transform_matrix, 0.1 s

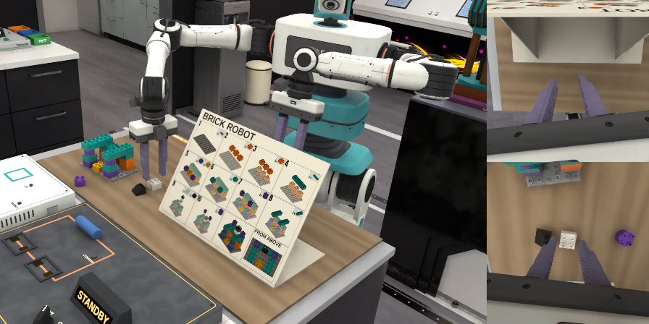R 523 -305 56, 0 0 -100, -94 35 0, 42. L 451 70 187, 21 -2 -98, -9 -100 0, 41. Base. Camera 1528 542 748, -79 -43 -44, -51 86 6
right matrix: -0.352 -0.936 0.000 0.523 -0.936 0.352 -0.005 -0.305 0.004 -0.001 -1.000 0.056; gripper: 0.042
left matrix: 0.974 -0.092 0.207 0.451 -0.090 -0.996 -0.020 0.070 0.208 0.001 -0.978 0.187; gripper: 0.041
base: 0.000 0.000 0.000

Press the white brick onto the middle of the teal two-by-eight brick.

right matrix: -0.350 -0.937 0.001 0.524 -0.937 0.350 -0.004 -0.305 0.003 -0.003 -1.000 0.057
left matrix: 0.974 -0.092 0.207 0.451 -0.089 -0.996 -0.021 0.070 0.208 0.002 -0.978 0.187
